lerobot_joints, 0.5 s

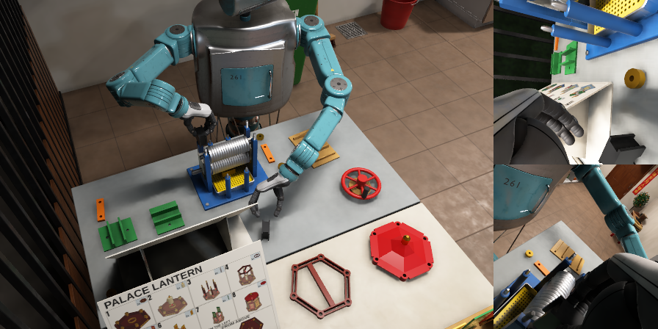R joints 98 40 -59 82 118 -101 -55, 494 -189 282, -1 0 -100, -30 96 1, 20, tips 16 28 124, 21 63 125, 4 63 125. L joints 92 11 -89 50 111 -41 -86, 696 -5 94, 56 -10 -82, 18 98 0, 42, tips 15 -18 124, 21 -75 125, 4 -76 125. Torso joints 240. Base. Camera 1457 -159 1246, -64 8 -76, 12 99 0
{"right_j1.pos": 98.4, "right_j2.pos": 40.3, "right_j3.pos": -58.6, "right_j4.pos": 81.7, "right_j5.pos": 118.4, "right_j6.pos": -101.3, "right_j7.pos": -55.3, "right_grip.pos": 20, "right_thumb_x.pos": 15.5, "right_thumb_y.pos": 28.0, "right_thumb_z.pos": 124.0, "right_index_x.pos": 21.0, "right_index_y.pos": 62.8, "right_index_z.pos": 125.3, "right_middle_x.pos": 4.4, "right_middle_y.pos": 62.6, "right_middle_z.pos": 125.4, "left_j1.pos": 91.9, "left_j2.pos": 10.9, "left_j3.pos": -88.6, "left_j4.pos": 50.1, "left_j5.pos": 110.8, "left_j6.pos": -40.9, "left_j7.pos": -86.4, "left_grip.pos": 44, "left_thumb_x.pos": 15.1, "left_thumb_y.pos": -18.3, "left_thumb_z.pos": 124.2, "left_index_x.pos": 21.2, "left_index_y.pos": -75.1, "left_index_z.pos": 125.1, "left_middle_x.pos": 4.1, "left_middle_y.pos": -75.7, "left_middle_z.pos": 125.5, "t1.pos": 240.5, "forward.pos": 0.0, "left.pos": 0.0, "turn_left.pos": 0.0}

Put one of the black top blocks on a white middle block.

{"right_j1.pos": 96.7, "right_j2.pos": 40.6, "right_j3.pos": -58.6, "right_j4.pos": 82.7, "right_j5.pos": 118.0, "right_j6.pos": -100.6, "right_j7.pos": -56.8, "right_grip.pos": 5, "right_thumb_x.pos": 17.5, "right_thumb_y.pos": 48.0, "right_thumb_z.pos": 117.3, "right_index_x.pos": 20.3, "right_index_y.pos": 49.9, "right_index_z.pos": 121.2, "right_middle_x.pos": 4.7, "right_middle_y.pos": 54.5, "right_middle_z.pos": 122.3, "left_j1.pos": 91.9, "left_j2.pos": 10.9, "left_j3.pos": -88.6, "left_j4.pos": 50.1, "left_j5.pos": 110.8, "left_j6.pos": -40.9, "left_j7.pos": -86.4, "left_grip.pos": 44, "left_thumb_x.pos": 15.2, "left_thumb_y.pos": -18.5, "left_thumb_z.pos": 124.0, "left_index_x.pos": 21.2, "left_index_y.pos": -75.7, "left_index_z.pos": 124.8, "left_middle_x.pos": 4.1, "left_middle_y.pos": -74.9, "left_middle_z.pos": 125.5, "t1.pos": 240.5, "forward.pos": 0.0, "left.pos": 0.1, "turn_left.pos": 0.0}
